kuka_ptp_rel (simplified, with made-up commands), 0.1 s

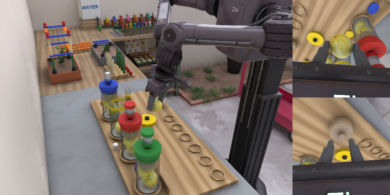R joints 95 60 -125 127 -42 -19 95, 384 -155 112, 22 27 -94, -78 63 0, 33. L joints 101 51 -104 104 -68 6 90, 513 176 236, 15 -21 -97, 82 57 0, 51. Torso joints 804. Base. Camera 766 952 727, -24 -84 -49, -96 27 -1

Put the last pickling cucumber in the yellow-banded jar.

L: PTP_REL {A1 -0.34, A2 -4.65, A3 1.19, A4 -3.89, A5 -0.83, A6 -0.80, A7 6.03}
L: GRIP(49.4)
